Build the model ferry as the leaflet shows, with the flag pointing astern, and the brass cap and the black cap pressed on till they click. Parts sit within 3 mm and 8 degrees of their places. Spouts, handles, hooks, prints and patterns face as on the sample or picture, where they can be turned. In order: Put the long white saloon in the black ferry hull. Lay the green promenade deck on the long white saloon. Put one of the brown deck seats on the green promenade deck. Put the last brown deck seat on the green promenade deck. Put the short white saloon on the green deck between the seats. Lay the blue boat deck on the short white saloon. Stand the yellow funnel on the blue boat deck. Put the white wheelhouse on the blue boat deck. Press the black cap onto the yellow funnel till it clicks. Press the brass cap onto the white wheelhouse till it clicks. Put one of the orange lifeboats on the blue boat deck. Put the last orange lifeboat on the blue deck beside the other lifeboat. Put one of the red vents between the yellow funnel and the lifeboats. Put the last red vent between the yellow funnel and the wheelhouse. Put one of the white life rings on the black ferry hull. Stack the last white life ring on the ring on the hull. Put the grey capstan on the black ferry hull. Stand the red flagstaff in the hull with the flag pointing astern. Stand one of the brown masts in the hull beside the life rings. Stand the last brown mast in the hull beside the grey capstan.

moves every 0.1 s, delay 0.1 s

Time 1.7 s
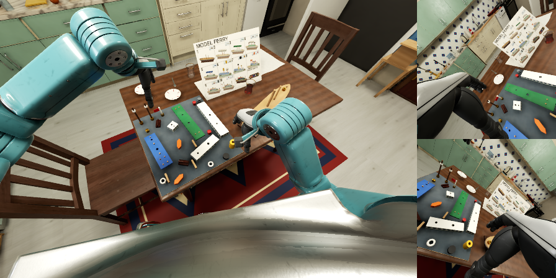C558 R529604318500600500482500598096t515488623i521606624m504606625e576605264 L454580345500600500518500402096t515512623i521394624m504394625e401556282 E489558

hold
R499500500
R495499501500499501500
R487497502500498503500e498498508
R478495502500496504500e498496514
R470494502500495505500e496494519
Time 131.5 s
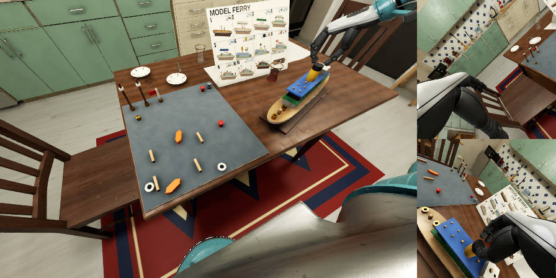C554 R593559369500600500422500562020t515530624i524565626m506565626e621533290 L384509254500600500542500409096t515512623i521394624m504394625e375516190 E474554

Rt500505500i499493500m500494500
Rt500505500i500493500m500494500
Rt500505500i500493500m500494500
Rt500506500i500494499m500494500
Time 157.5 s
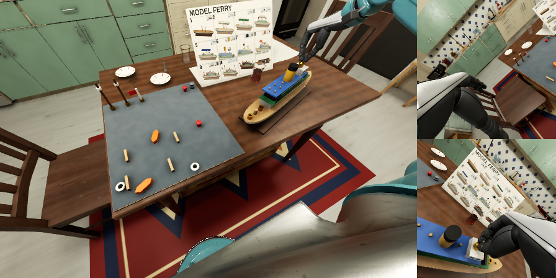C554 R586563381500600500464500593001t515538624i524554625m506555625e619534294 L384509254500600500542500409096t515512623i521394624m504394625e374516190 E474554

Rm500507500
Rt500497500
hold
hold
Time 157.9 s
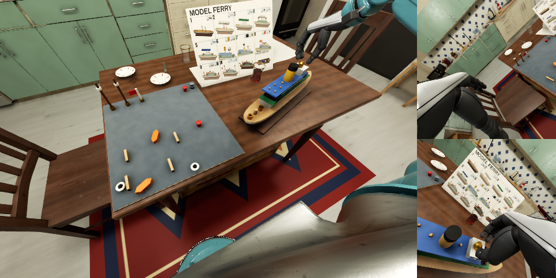C554 R586563381500600500464500593026t515526624i524568625m506568625e619534294 L384509254500600500542500409096t515512623i521394624m504394625e374516190 E474554

hold
R500503500
R500505500
R500507500
R500507500t500504500i500497500m500497500
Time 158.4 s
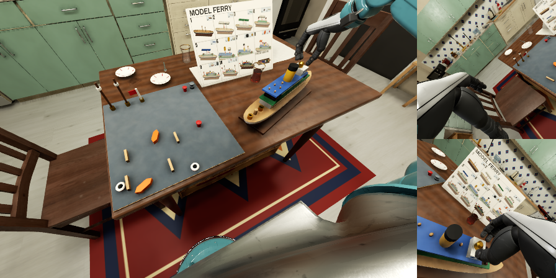C554 R586564381500600500464500593027t515526625i524568625m506568625e619534293 L384509254500600500542500409096t515512623i521394624m504394625e374516190 E474554

R500507500t500507500i500495500m500495500
R500507500i500495500m500495500
Rt500505500i500494500m500495500
Rt500505500i500494500m500495500
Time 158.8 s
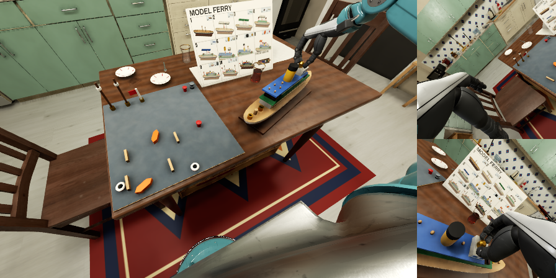C554 R586567381500600500464500593016t515532625i524563626m506563625e619534293 L384509254500600500542500409096t515512623i521394624m504394625e374516190 E474554

R500500500t500500499i500494500m500495500
Ri500499500m500497500
R500499500t501506498i499498499m500498499
Rt501511497i499496498m500497498
